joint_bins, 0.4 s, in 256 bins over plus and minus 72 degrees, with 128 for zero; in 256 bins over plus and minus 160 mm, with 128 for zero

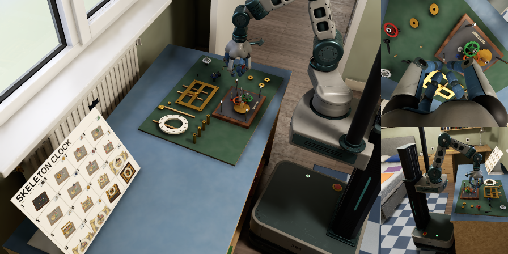R joints 59 -75 15 115 -1 50 -69, 495 -47 139, 0 1 -100, 9 100 1, 19, tips 0 -19 157, 20 0 158, 0 19 157, -19 0 158. Torso joints 522. Base. Camera -13 1253 1139, 35 -62 -70, -87 -49 0

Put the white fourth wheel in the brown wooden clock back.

120 153 150 99 128 135 116 30 128 128 128 128 128 128 128 128 128 128 128 128 128 128 128 128
